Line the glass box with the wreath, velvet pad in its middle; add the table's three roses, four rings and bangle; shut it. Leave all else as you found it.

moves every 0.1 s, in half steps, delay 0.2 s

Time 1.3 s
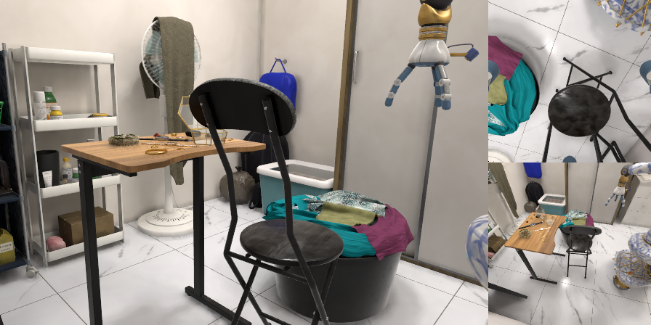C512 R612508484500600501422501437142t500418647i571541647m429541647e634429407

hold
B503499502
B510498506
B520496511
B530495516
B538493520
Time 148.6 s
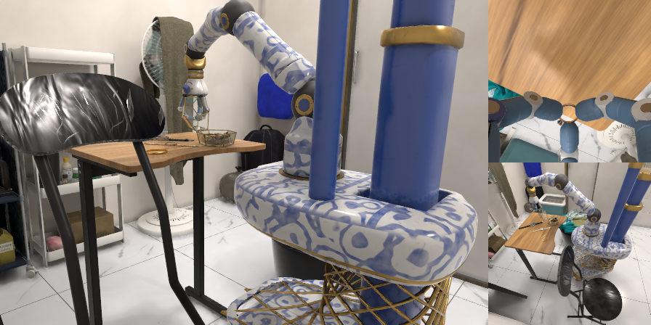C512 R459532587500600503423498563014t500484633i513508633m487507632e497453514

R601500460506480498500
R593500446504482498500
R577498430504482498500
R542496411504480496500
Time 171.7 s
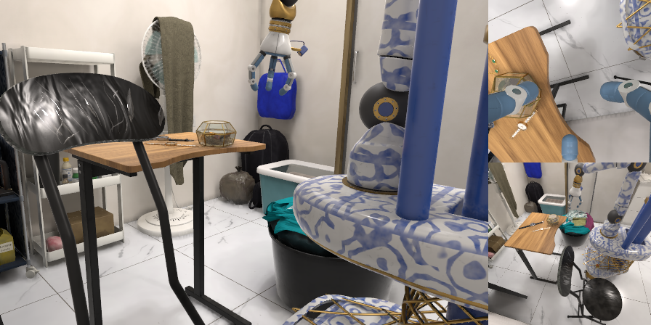C512 R523501511485599509495509400068t500458644i536521644m463521644e587426447

B435486499
B439487500
B446488500
B454490500
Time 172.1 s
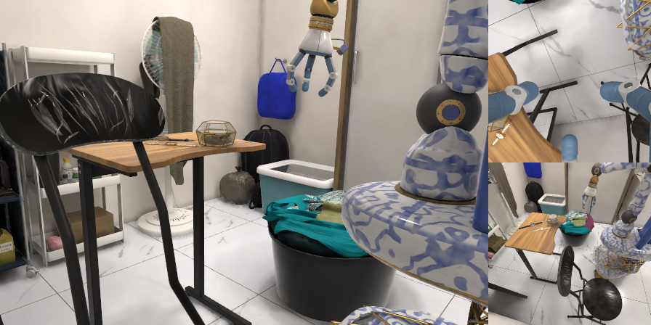C512 R547501497485598509495509400068t500458644i536521644m463521644e611426433

B463492499
B474494500
B485497500
hold
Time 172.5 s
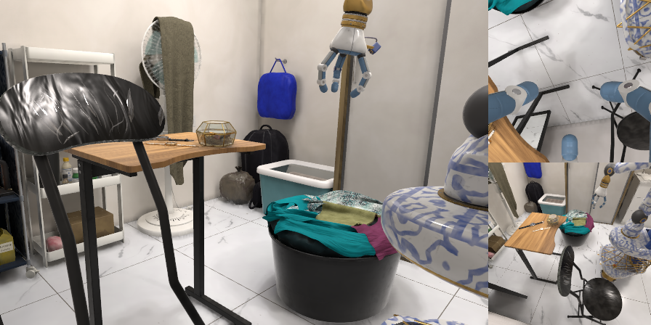C512 R561501488485598509495509401068t500458644i536521644m463521644e626426424

hold
hold
hold
hold
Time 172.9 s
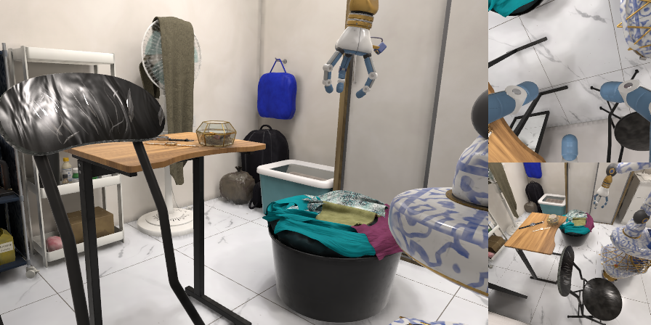C512 R562501488485598509495509400068t500458644i536521644m463521644e627426424

R490506482502502502500t500494502i505503502m495503502
R477514462502506504500t500491502i508504502m493504502
R465520443504510508500t500493502
R458526429504512512500
R452528417506516516500
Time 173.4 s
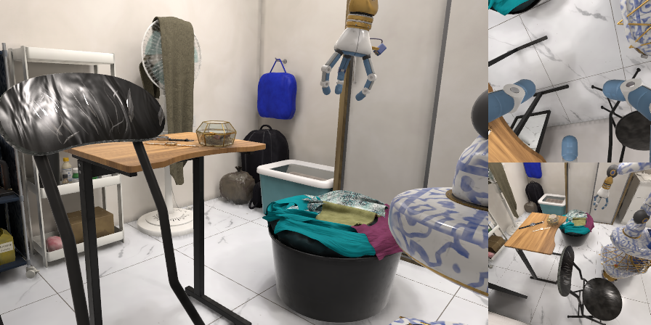C512 R559503483484598511492510401081t500451646i542524646m458524646e629426422

R448532411506518518500
R446534409506520520500
R446534409506522522500
R446532409507524526500
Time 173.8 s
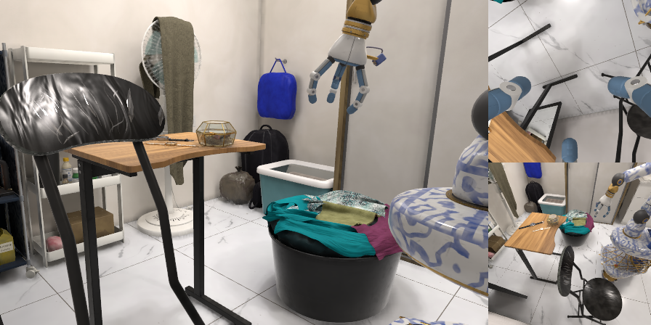C512 R548509465475595518479513403085t500449647i544525646m457525646e634427418

R446534409507524528500
R446534409507524530500
R446534411505524530500
R446534411505524532500
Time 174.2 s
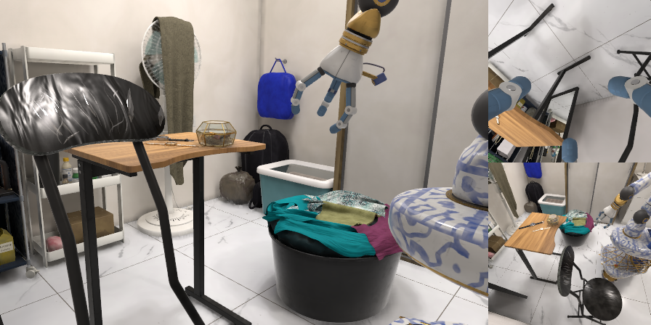C512 R537516446462588529460513409085t500449647i544525646m456525646e632427414

R446536411503524532500
R448538411503522532500
R446534413501520534500
R440528411499518538500
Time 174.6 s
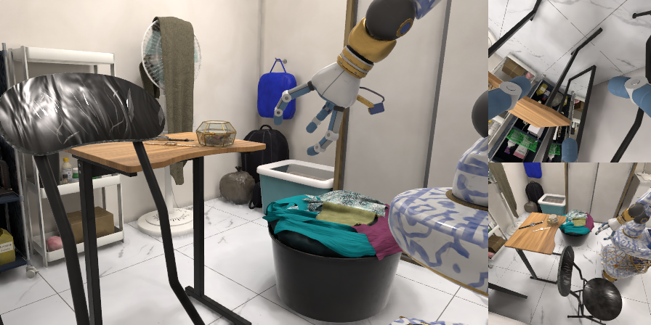C512 R526523428450577540443505418085t500449647i544525646m456525646e618426415

R438528407497518540500
R440532405499518538500
R442536405499516538500
R444536407499514536500
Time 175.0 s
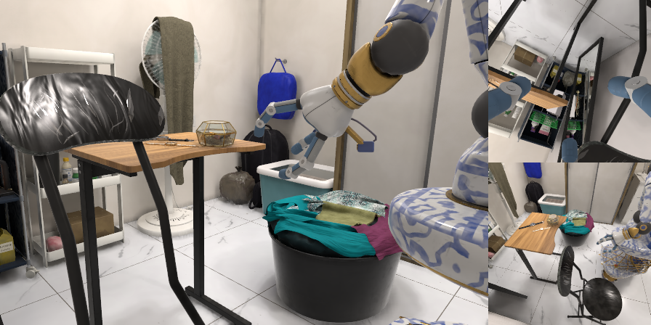C512 R514529409438563547433489427085t500449647i544525646m456525646e582435427

R444536409499514534500
R444536411499512532500
R444534413499510532500
R448530419499508528500
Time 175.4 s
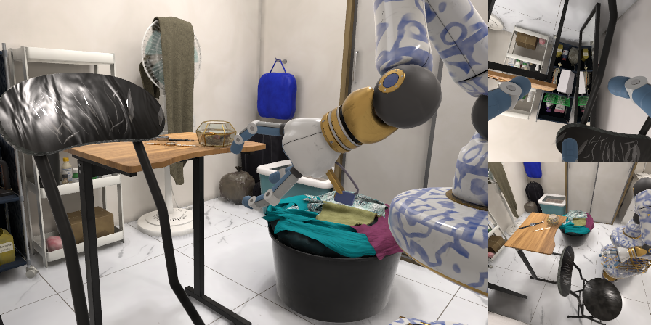C512 R502537389430548553430471435085t500449647i544525646m456525646e560453411

R452528427498506522500e465574433
R459524437498502518500e475566445
R465522449498502514500
R471516457498502510500
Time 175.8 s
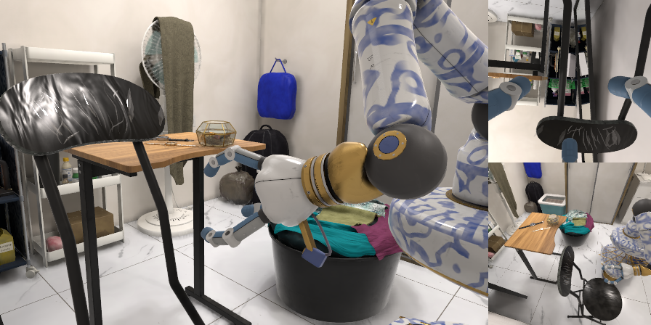C512 R492543372426536557433458439085t500449647i544525646m456525646e552469396

R475512467500500508500
R484506480
hold
hold
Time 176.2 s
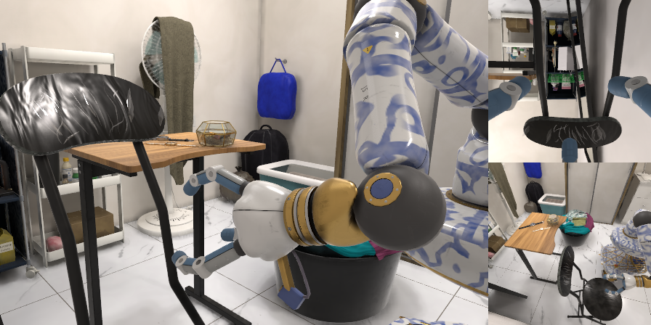C512 R486546364424531558435453440085t500449647i544525646m456525646e551477389

hold
R500500502
hold
R500500502
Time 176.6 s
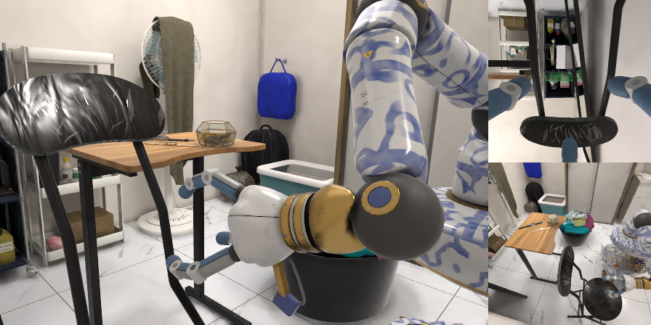C512 R486546364424531557436453440085t500449647i544525646m456525646e551476389

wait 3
R486502512t500504500i496498500m504498500
R469504525502500502500t500510496i491495496m509495496
R451508539502500504500t500512493i490494493m510494493
R441510545504500506500t500510499i489494499m511493499
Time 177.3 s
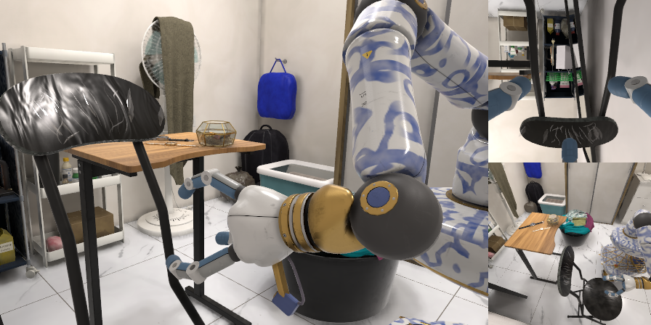C512 R484547365424530557436453440081t500452647i542524646m458524646e550477390

R431514555506500508500t500501498i498499498m501499498e480526522
R425514558508500510500t500503498i496498498m504498498e479532524
R421514562506500510500t500511495i487492494m513493494
R421512562506498510500t500501499i501501500m499500500
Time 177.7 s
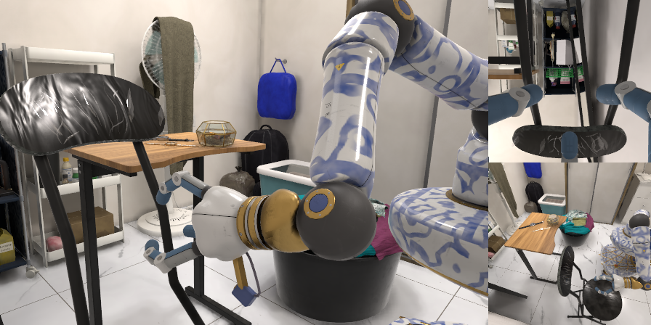C512 R471549375423525559437452438059t500462642i532518642m468518642e547482395

R423512562504498506500t500496500i505503500m495503500
R427508558502498504500
R433504551
R439502547
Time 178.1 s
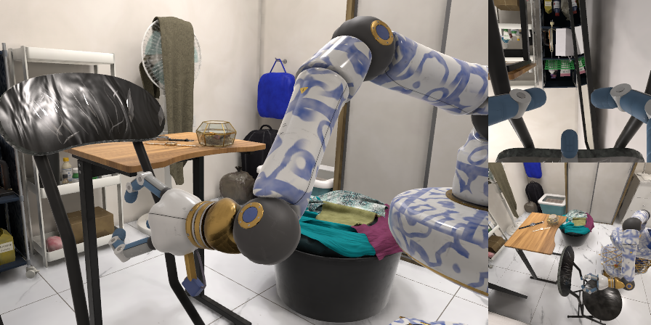C512 R454551388422518560440451437055t500464640i531518640m469518640e543488399

R439500547
R435500551t500498502i502501503m498501503e487530526
R435500553t500493507i507504507m493504507e487534526
R437500549t500488506i511507506m489506506e488536520
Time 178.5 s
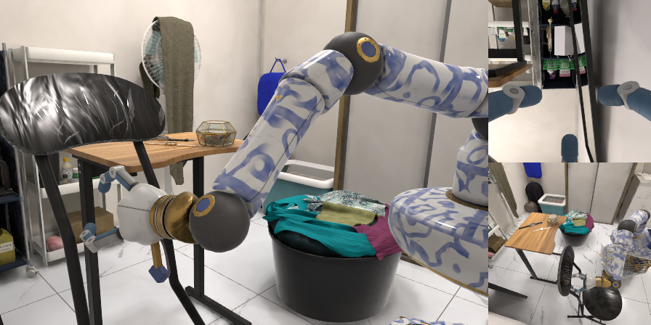C512 R441552398422517560440451437060t500462640i533519640m467519640e541494403

R449496539t500484503i514508503m486508503
R461492531t500482501i515508501m485508501
R474486519t500487500i511506500m489506500
R484480510
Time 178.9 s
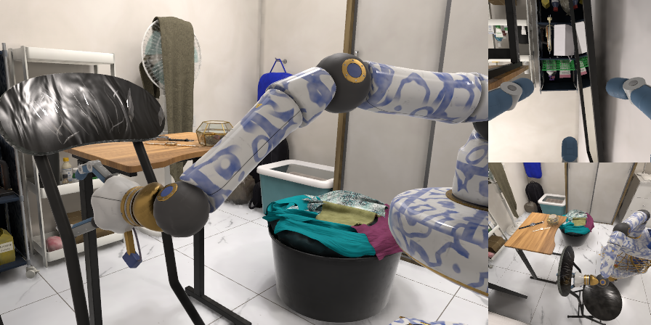C512 R429551407422517560440451436091t500447647i546527647m454527647e539500406

R492474506
R496472504m499501500
R498472500
R500474500
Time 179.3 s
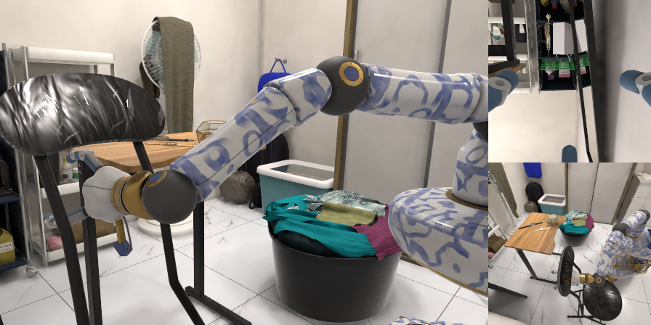C512 R426547410422517560441451436110t500437647i554531647m446531647e539498407

R500474500
R500476500
R500484500
hold
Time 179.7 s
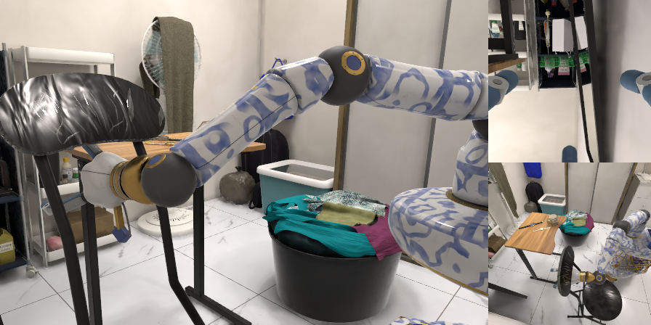C512 R426542410421517559441451436110t500437647i555531647m445532647e540494407

hold
R510492494
R520488486498500498500
R528484479
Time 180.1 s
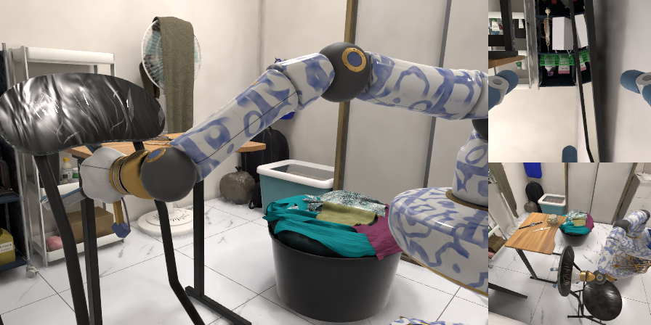C512 R426541409421517560441451436110t500437647i555531647m445532647e540493407

R531480475498500496500
R537478471
R541476467496500496500e510462502
R549474461
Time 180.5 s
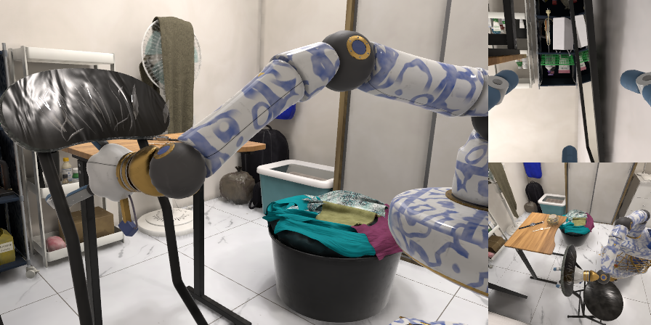C512 R431538405421518559441451436110t500437647i555531647m445532647e542487407

R557472457496502496500
R567470451496502494500
R573470444496502494500
R581468438496502494500
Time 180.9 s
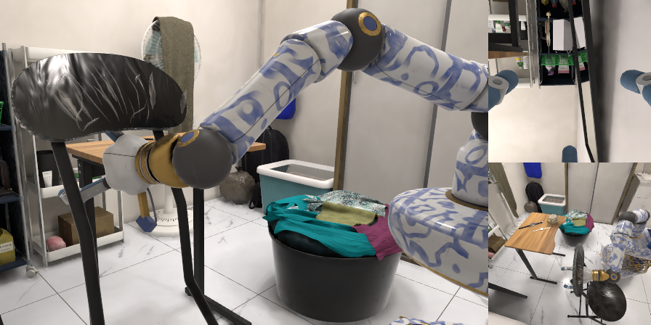C512 R442533397422520559440451437110t500437647i555531647m445532647e545477406

R585470434496500494500e526456483
R591472430496500492500e528460481
R593474430496502492500e528464477
R594476426494502494500e529470471
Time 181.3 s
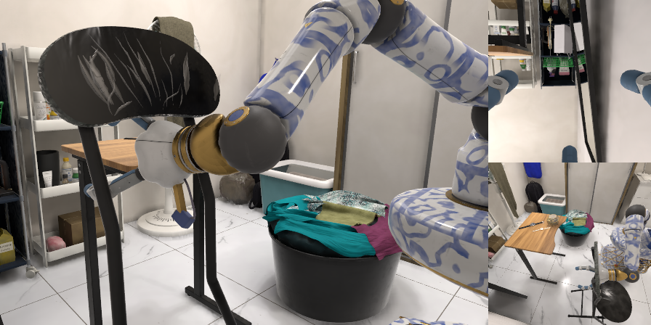C512 R459528384422524558439451438110t500437647i555531647m445532647e551468402

R594480428494502494500e527474469
R594484428494502492500e527480467
R589488432496502492500e523486465
R585490434496502492500m499500499e521490468
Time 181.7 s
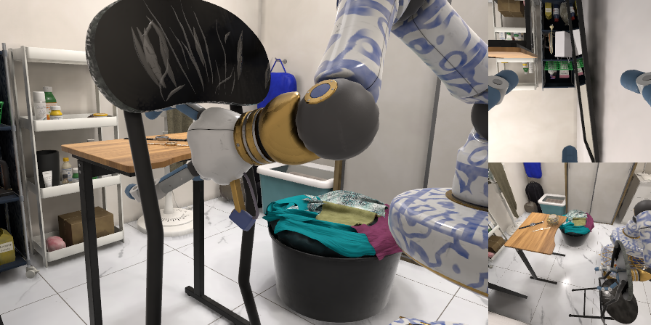C512 R479524369423529557437452439110t500437647i555531647m445532647e557463396

R579492440496502494500
R571494446e529490461
R563496453496500496500e533488459
R555498459m500500501e533488465
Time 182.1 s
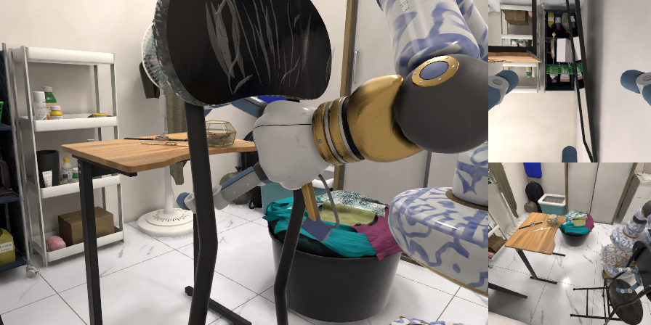C512 R496523356424532557435453440110t500438647i555531647m445532646e562461387

R547496467e531490469
R539486473t500498499e526488479
R533474475m501500500e530482483
R528466477e532476487
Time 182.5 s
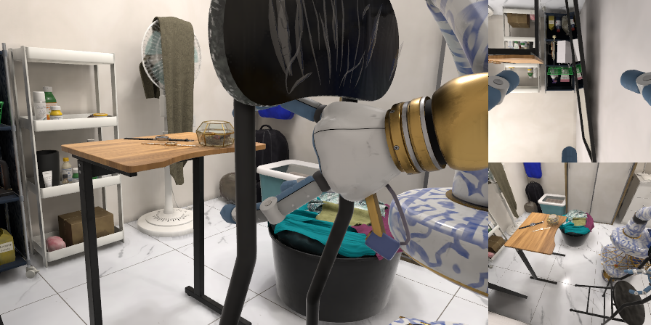C512 R507522348425532557435453441110t500437647i555531647m444532647e568460380

R528462481e528476495
R518474490t500501501e514480506
R508484496
hold
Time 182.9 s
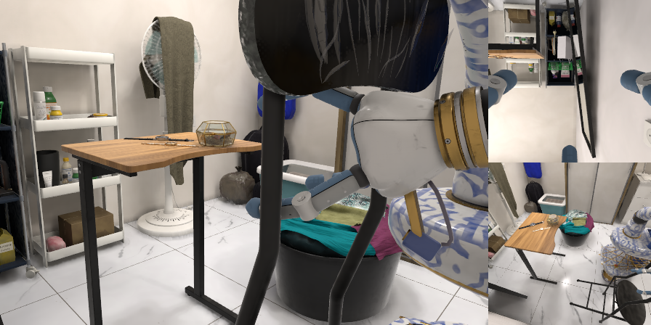C512 R512518344424529558436452440111t500436646i555531647m446531647e573458377

hold
hold
Rm499501500
hold
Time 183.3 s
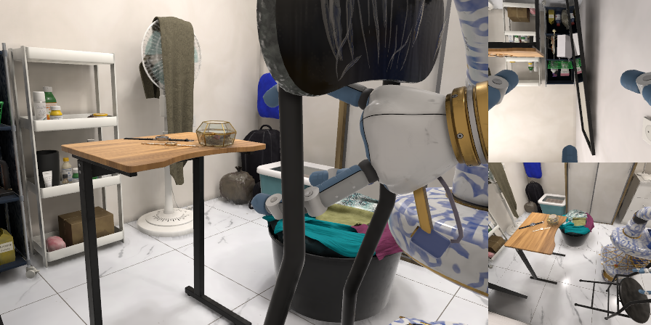C512 R512518343423529557437452439110t500437647i555531647m446531647e573458377

hold
R502490502
Rm499500499
R500488504
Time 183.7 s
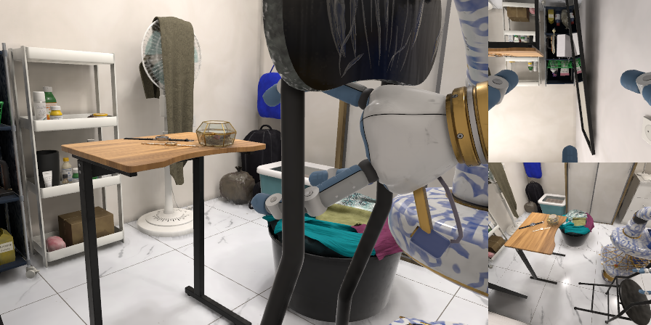C512 R512518343423529557437452439110t500436647i555531647m445532647e573458376

R498488508492498490500
R494486512492496488500
R490486516492492488500
R484486522492490490500m498501500
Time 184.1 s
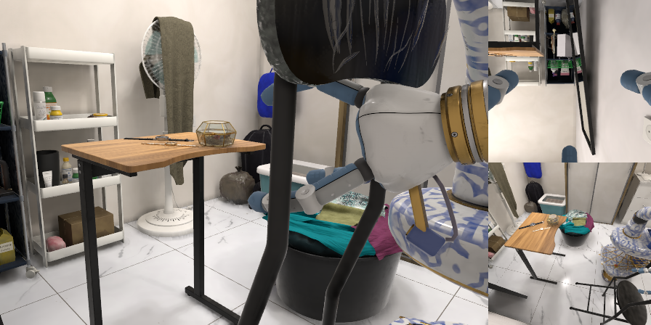C512 R511517345423528557437452439110t500437647i555531647m446531646e573457378

R479486530492486490500
R473486537492484488500
R467484547492480488500m499501500
R461486557492476488500
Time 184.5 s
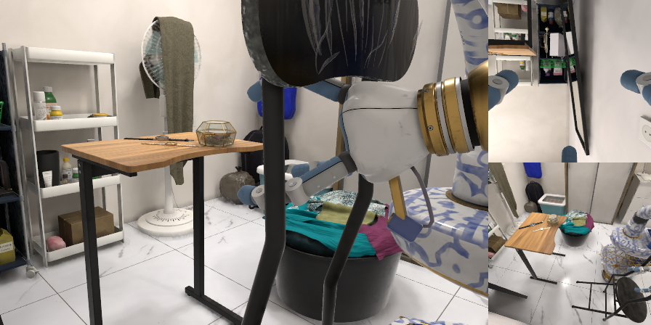C512 R507517349418528550442453433111t500437647i555531647m444532646e573451385

R457486567492472488500m500501500
R456486577494468488500
R456486589494464488500
R458486599494458488500
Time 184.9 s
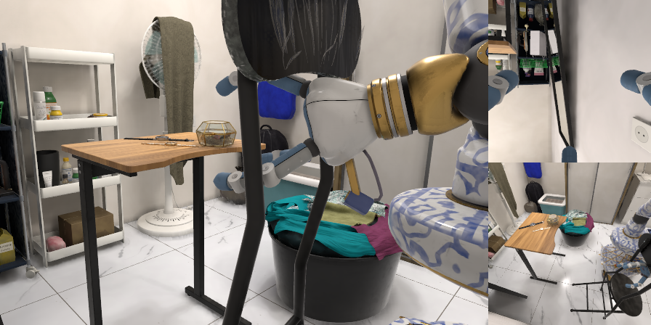C512 R497516361411528535455453424111t500437647i555531647m444532647e576443398

R464486609494456486500
R472488617496454486500
R482490610496458486500
R496494580498472484500m500500499
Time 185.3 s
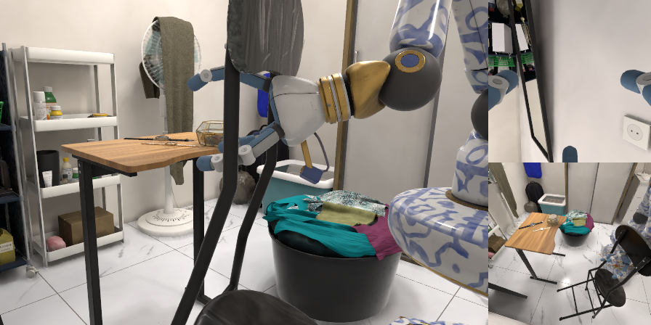C512 R487514380404528507480453414111t500437647i555531646m445532647e585434417

R503496552500484484500e539486543
R505494536500488486500e525494559
R505506532502488486500m499500500e508508596
R503496530502488488500e505526632
